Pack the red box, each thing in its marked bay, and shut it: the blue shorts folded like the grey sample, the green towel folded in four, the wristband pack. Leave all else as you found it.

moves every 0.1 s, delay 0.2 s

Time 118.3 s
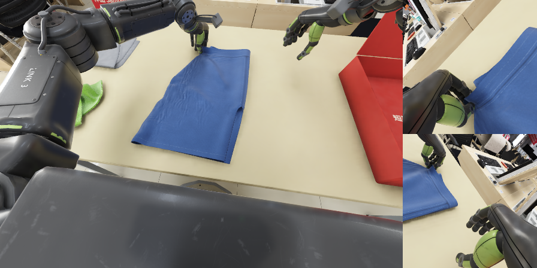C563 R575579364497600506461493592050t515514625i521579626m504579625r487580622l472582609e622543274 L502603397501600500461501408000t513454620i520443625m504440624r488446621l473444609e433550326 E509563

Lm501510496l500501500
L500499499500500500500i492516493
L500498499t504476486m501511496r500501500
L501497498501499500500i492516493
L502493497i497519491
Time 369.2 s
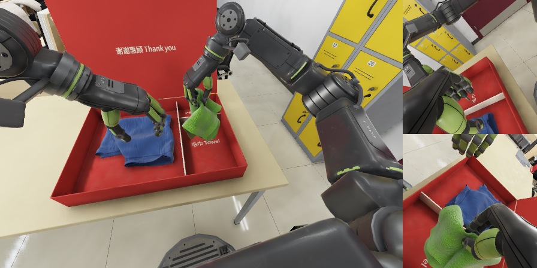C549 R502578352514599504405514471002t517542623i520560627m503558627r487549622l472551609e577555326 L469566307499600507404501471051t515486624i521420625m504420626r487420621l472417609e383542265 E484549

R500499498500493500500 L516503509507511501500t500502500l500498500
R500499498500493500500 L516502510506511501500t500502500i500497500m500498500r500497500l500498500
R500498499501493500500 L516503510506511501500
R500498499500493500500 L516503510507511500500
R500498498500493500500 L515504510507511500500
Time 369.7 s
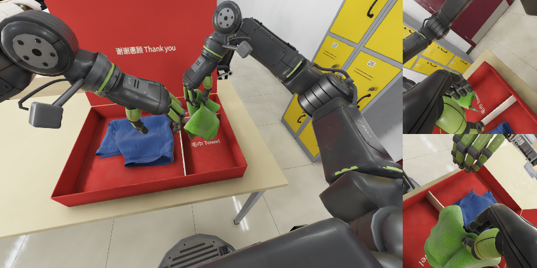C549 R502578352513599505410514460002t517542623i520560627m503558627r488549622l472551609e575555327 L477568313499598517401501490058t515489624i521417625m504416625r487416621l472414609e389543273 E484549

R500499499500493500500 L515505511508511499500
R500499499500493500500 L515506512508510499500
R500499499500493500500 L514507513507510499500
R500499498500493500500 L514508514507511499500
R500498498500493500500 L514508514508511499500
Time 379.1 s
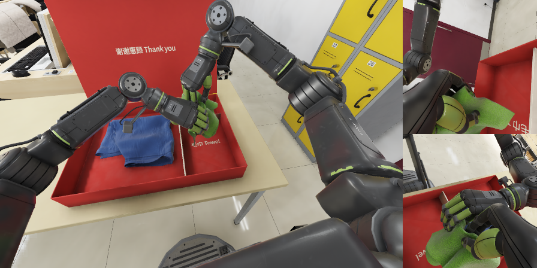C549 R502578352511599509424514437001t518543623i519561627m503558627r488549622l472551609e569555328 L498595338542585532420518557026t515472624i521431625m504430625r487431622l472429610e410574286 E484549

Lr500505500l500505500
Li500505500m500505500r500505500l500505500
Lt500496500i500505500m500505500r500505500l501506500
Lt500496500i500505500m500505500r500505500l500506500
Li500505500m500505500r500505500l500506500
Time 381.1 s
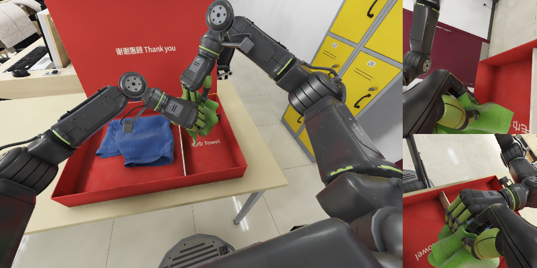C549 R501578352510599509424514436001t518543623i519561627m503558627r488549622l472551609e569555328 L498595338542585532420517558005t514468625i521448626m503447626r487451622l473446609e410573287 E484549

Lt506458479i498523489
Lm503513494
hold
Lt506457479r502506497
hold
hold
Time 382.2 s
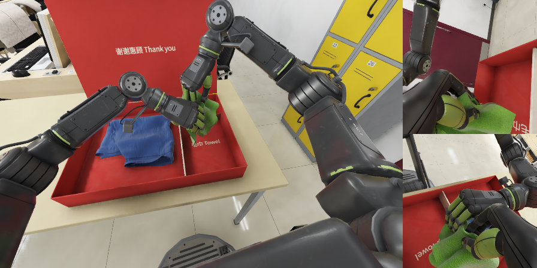C549 R501578352510599509424514436001t518543623i519561627m503558627r488549622l472551609e569555328 L498595338542585532420517558005t515468625i522448626m505447626r488451622l473446609e410573287 E484549

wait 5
R501499498500501500500 L500498499499498500500
R501499499500502500500 L501498498499497500500
R501499499500503500500 L503497497498495501500r501505498
R501499499500505500500 L504495496497493501500
R501499500500506500500 L505494495496492501500
R501499500500506500500 L506494495496491502500
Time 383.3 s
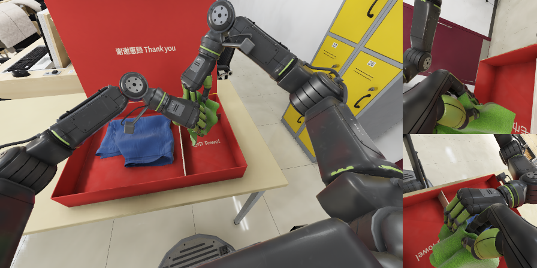C549 R502578352511599509422514439001t518543623i519561627m503558627r488549622l472551609e570555327 L499594337539586533417518553005t515468625i522448626m505447626r488452622l474447609e409573286 E484549

R501499500500506499500 L507494495496491502500
R501498500500507500500 L506494496496491502500
R501498500500507500500 L506494496496491502500
R502499500500507500500 L506494496496490502500
R501499500500506500500e505496499 L506494496497490502500
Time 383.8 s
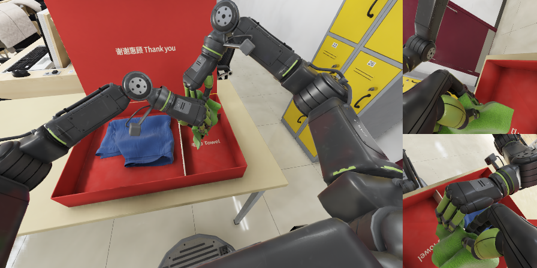C549 R503578352512599507415514449002t518543623i519561627m503558627r488549622l472551609e572555327 L502592336531590532409518537005t515468625i522449626m505447626r488452622l473448608e409569287 E484549

R501499500500506500500 L506494496496491502500e501488503
R501498500501507500500 L506494497496491501500e501487503
R501499500501507500500 L505495498496491501500
R501499500500506500500 L505495498496491501500
R501499500500506500500 L505495498496491501500
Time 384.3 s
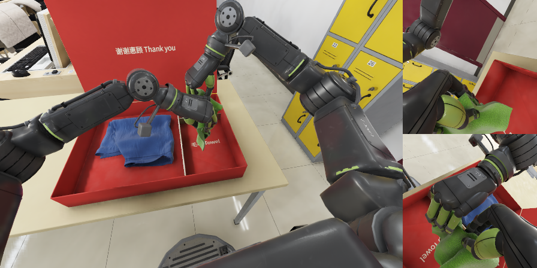C549 R504578353513599506409514460002t517543623i520561627m503558627r488549622l472551609e575554326 L505589334522593530403517519005t514468625i522449626m505447626r488452622l473448608e409563288 E484549

R501499500500506500500 L505495497496491501500
R501499500500506500500 L505495497496490501500
R501499500500506500500 L505495498497490501500
R501499500500506500500 L505495499497491501500
R500498500500505500500 L504495499497492500500
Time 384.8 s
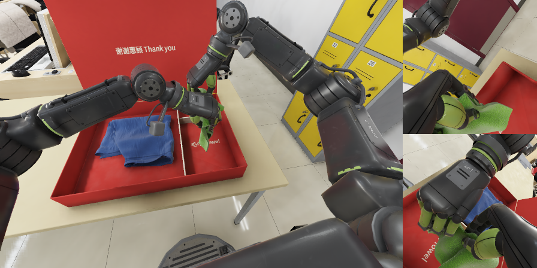C549 R504578354513599504405514471002t517543623i520561627m503558627r488549622l472551609e578554325 L507587334515595526401515501005t514468625i522449626m505447626r488452622l473448608e410558290 E484549

R500498500500505500500 L503496499497493500500
R500499500 L502497499498495501500
R500499500501502499500 L501498498499497501500
L500498498499498500500
R500499499500501500500
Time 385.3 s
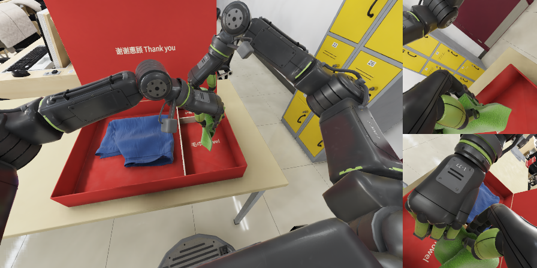C549 R505578354513599503403514478002t517543623i520561627m503558627r488549622l472551609e579554325 L509586334511597523402514488004t514468625i522449626m505447626r488452622l473448608e412554291 E484549

L499499499
hold
L499499499
hold
R499498498
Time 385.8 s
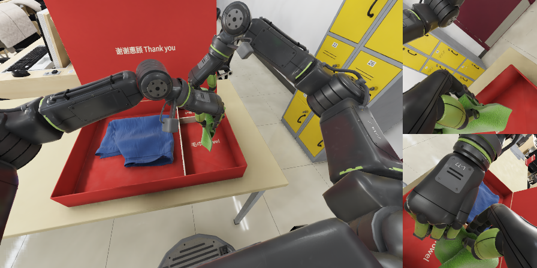C549 R505578354514599503403514479002t517543623i520561627m503558627r488549622l472551609e579554325 L509586334511597522402514486004t514468625i522449626m505447626r488452622l473448608e412554291 E484549

hold
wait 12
R502497499 L502497498
R505495499 L505494498
R509492498 L509491498
R512490497 L512489497
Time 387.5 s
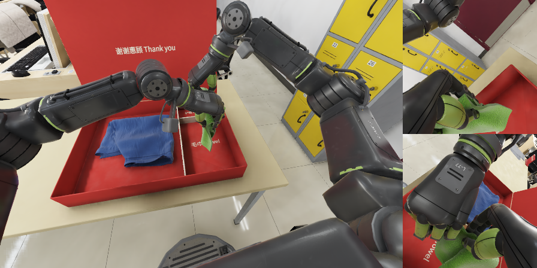C549 R505578354514599503403514479002t517543623i520561627m503558627r488549622l472551609e580554325 L510586334511597522402514486004t514468625i522449626m505447626r488452622l473448608e413554291 E484549

R514488498 L515488497
R516488498 L516488497
R517489498 L517490497
R517490498 L517491497
R517492498 L516492497501500500500e516490505
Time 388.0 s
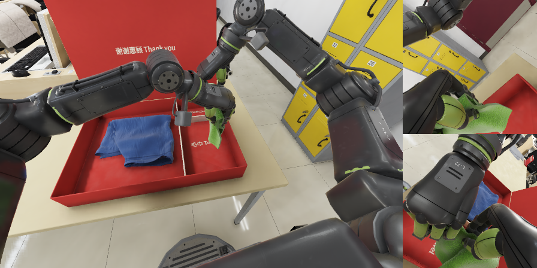C549 R511573354514599503403514479002t517543623i520561627m503558627r488549622l472551609e584553323 L516581333511597522402514486004t514468625i522449626m505447626r488452622l473448608e418550294 E484549

R517494498501500500500 L517493497
R517495498 L517495497
R517497498 L517496497500500500500
R518499498 L518498498
R519500498500500499500 L520500498e518492503
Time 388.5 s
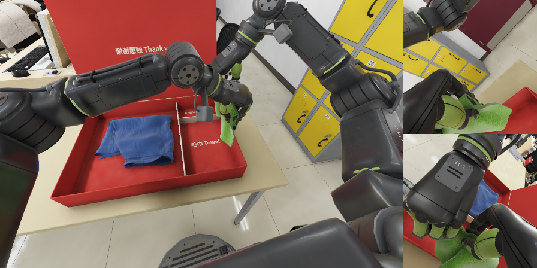C549 R521570354513599503403514479002t517543623i520561627m503558627r488549622l472551609e590552320 L525578332510597523402514487004t514468625i522449626m505447626r488452622l473448608e426547296 E484549

R521501498 L522501497e519486502
R523502498500500499500 L523502497e520484501
R523504498 L523504498e523491502
R522505498501500499500 L523505498e522499502
R520506499501500498500 L521505498e521503502
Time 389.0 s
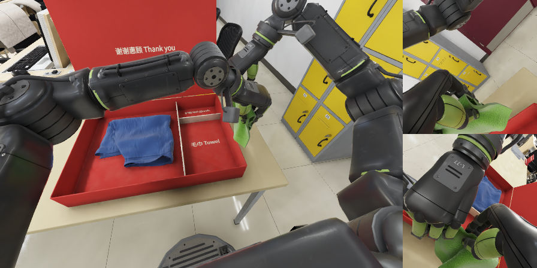C549 R533570353514599503403515479002t517542623i520561627m503558627r488549622l472551609e597553316 L538579332510597523402513487004t514468625i522449626m505447626r488452622l473448608e436541298 E484549

R517507499 L518506498e518504501
R513507499 L513507498e515504501
R509507498500500499500 L509508498e509504500
R503507498500500498500 L503508498500500499500e505506501
R498509498 L498509497e499508501
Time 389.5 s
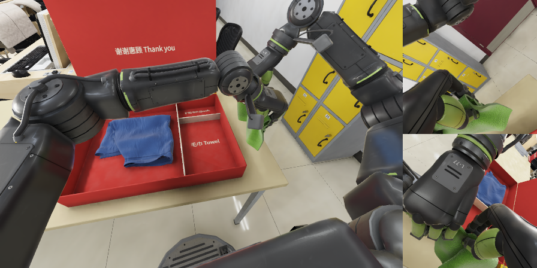C549 R544575353516599504404516479002t517542623i520560627m503558627r488549622l472551609e603555311 L548583332510597523402513487004t514468625i522449626m505447626r488452622l473448608e446542299 E484549

R492511498501500498500 L493510498501500498500e493509501
R489513497501500497500 L490513497501500498500e487508500
R486515497 L487515497501500498500e486508500
R486514497501500498500 L486513496500501498500
R491509497 L491508497
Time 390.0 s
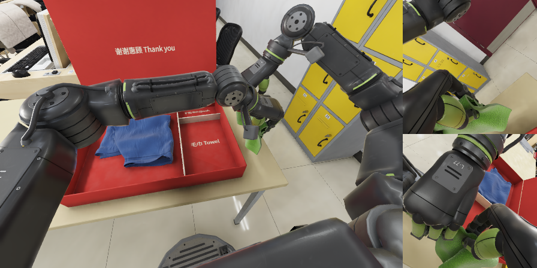C549 R543581352520598504404520479002t517542623i520560627m503558627r488549622l472551609e603556310 L547589331513596523402516487004t514468625i522449626m505447626r488452622l473448608e444546299 E484549

L497502498
hold
hold
hold
R492505498 L492505498501499499500
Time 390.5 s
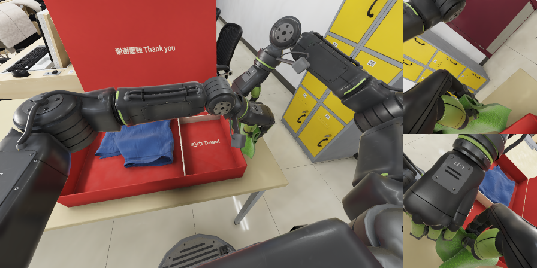C549 R539585352521598505405522479002t517542623i520560627m503558627r488549622l472551609e602558311 L544593330515596523402518489004t514468625i522449626m505447626r488452622l473448608e440549299 E484549

R485512497501501498500 L486512497501500498500
R482514496e496502503 L483514496e483517498
R483512496500500498500e494501505 L484512496500500498500e486522497
R485511496e492504505 L485510496e487518498
R485511496501500499500 L485510496
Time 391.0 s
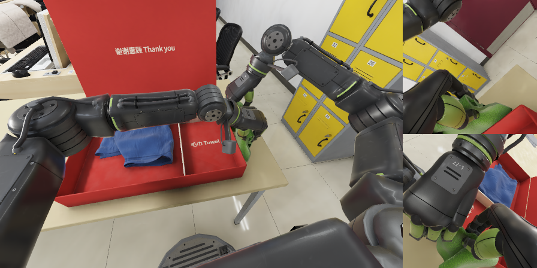C549 R534589351523597505405523480002t517542623i520560627m503558627r488549622l472551609e601559313 L539597330516596523403519489004t514468625i522449626m505447626r488452622l473448608e434553298 E484549

R484510496501500499500 L485509496
R483509496 L484509496r501505497
R482509495500500499500 L484508497
R483509495 L484509497
R484509496501500499500 L485510496501500499500
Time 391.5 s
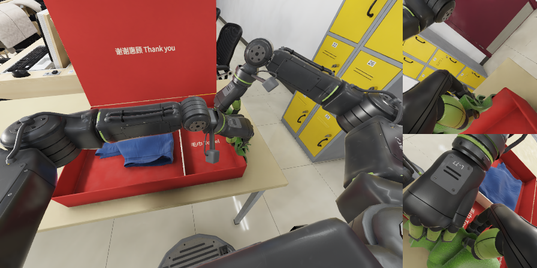C549 R526596349525597506406525479002t517542623i520560627m503558627r488549622l472551609e596561316 L532603328518596523403521489004t514468625i522449626m505447626r488452622l473448608e426559296 E484549

R485510496 L485510496
R485511496 L486510496500500500500
R486512497500500499500 L488510497
R486513497 L489511497
R487513497 L489512497500499501500
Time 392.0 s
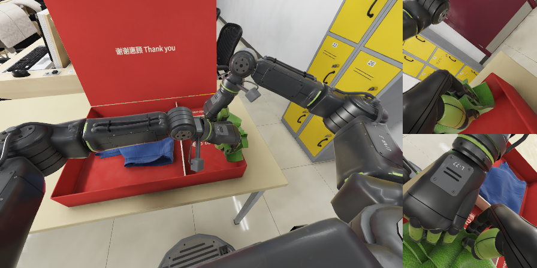C549 R518602348526596506406527480002t517542623i520560627m503558627r488549622l472551609e591564319 L524609327519595524403522489004t514468625i522449626m505447626r488452622l473448608e419563293 E484549

R487513496 L488512497
R487513496 L489511497500500501500
R487513497 L489510497e492502496
R487513497500500501500 L489509497500500501500e492501496
R486513496 L489508497e493502496
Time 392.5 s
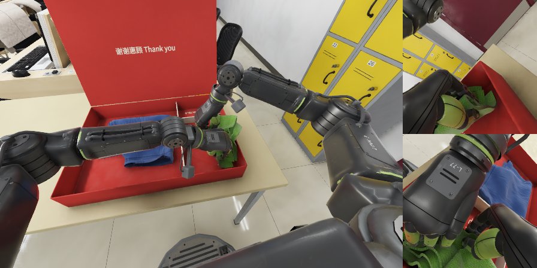C549 R511609347527596506406528479002t517542623i520560627m503558627r488549622l472551609e586568321 L519615326518596524403521489004t514468625i522449626m505447626r488452622l473448608e414566291 E484549

R486512496500500501500 L489508497500499501500e493502496
R486512497500500502500 L488508497500499502500
R486512497 L489507496
R487510497 L490506497500500501500
R489508497500501501500 L491505497500500501500
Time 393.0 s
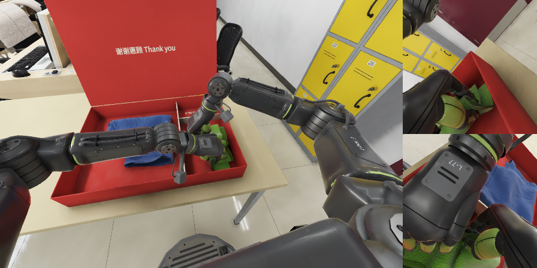C549 R504616345526597505406526479002t517542623i520560627m503558627r488549622l472551609e582572322 L513620325516596523403519488004t514468625i522449626m505447626r488452622l473448608e410567289 E484549

R492506498 L493503498
R495504498 L495502498500499501500
R497501499
hold
hold
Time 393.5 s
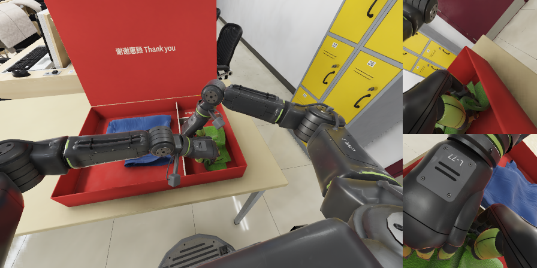C549 R499622344524597505405524480002t517542623i520560627m503558627r488549622l472551609e578574322 L508623325515596524402518488004t514468625i522449626m505447626r488452622l473448608e408568287 E484549

hold
R500499499500500501500t503530484i500476490m502488494r500501500l500501500
Rt501516493i500485494m501493496r500504500l500504501
R500499499t499499499i502495498m501499498r500508500l500507500
R500499500500500501500t499491501i502500499m501503499r500510500l500509500
Rt498490501i501500498m501503498r500508500l500508500 Lr501504498
